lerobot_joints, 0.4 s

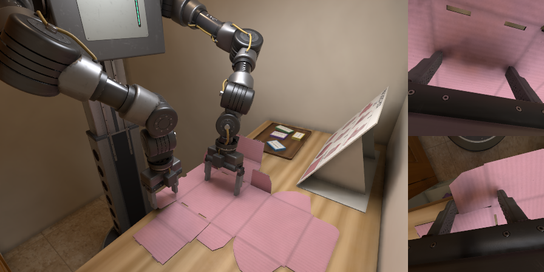R joints 73 8 -123 85 -52 -6 -17, 419 -91 26, -12 5 -99, -7 100 6, 71. L joints 65 12 -107 72 -52 -12 61, 498 80 16, 1 -17 -99, 100 7 0, 110. Torso joints 931. Base. Camera 887 -366 488, -65 62 -45, 70 71 -3
{"right_j1.pos": 72.8, "right_j2.pos": 8.2, "right_j3.pos": -122.9, "right_j4.pos": 84.8, "right_j5.pos": -52.3, "right_j6.pos": -6.3, "right_j7.pos": -17.4, "right_grip.pos": 65, "left_j1.pos": 65.0, "left_j2.pos": 12.4, "left_j3.pos": -106.8, "left_j4.pos": 71.8, "left_j5.pos": -52.4, "left_j6.pos": -11.6, "left_j7.pos": 60.8, "left_grip.pos": 100, "t1.pos": 930.7, "forward.pos": 0.0, "left.pos": 0.0, "turn_left.pos": 0.0}

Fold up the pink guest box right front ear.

{"right_j1.pos": 75.0, "right_j2.pos": 7.4, "right_j3.pos": -121.0, "right_j4.pos": 87.1, "right_j5.pos": -54.6, "right_j6.pos": -5.3, "right_j7.pos": -14.6, "right_grip.pos": 61, "left_j1.pos": 63.9, "left_j2.pos": 12.0, "left_j3.pos": -107.4, "left_j4.pos": 69.7, "left_j5.pos": -51.0, "left_j6.pos": -11.0, "left_j7.pos": 59.4, "left_grip.pos": 100, "t1.pos": 929.6, "forward.pos": 0.1, "left.pos": 0.0, "turn_left.pos": 0.0}
